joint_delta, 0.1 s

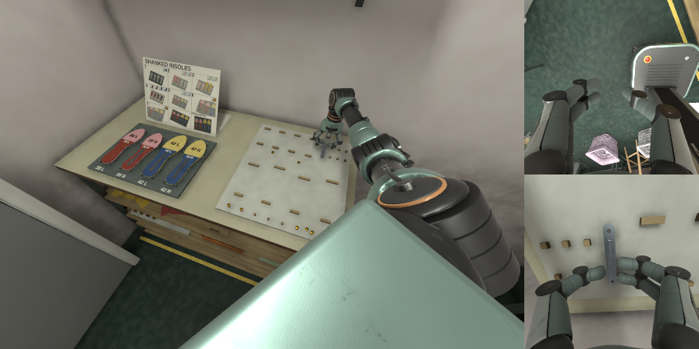R joints 34 48 44 38 -89 -66, 473 -660 884, 0 0 -100, 83 55 0, 14, tips 0 -16 129, 12 15 131, -12 15 131. L joints -38 9 128 0 -92 89, 207 290 774, -3 13 -99, -11 -99 -12, 30, tips 0 24 145, 12 -23 147, -12 -23 147. Torso joints 758. Base. Head -36 52. Camera 112 -46 1512, 50 -36 -79, -59 -81 0

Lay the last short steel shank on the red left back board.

R491500505505509498501t500500500i500500500m500500500 Lt500500500i500500500m500500500 B500500500
